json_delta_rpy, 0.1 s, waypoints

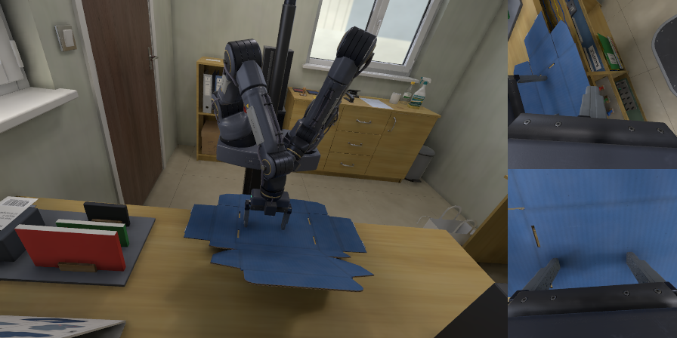R 505 -33 15, 0 0 -100, -1 100 0, 110. L 317 6 49, 40 -48 -78, -69 41 -60, 0. Base. Camera 1058 -146 560, -85 8 -53, 2 99 12

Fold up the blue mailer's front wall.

{"right": {"position": {"x": -0.6, "y": -0.1, "z": -6.8}, "rotation": {"roll": 0.0, "pitch": 0.1, "yaw": -0.1}}, "left": {"position": {"x": 8.9, "y": 39.8, "z": -40.5}, "rotation": {"roll": 0.0, "pitch": -0.1, "yaw": 0.0}}}
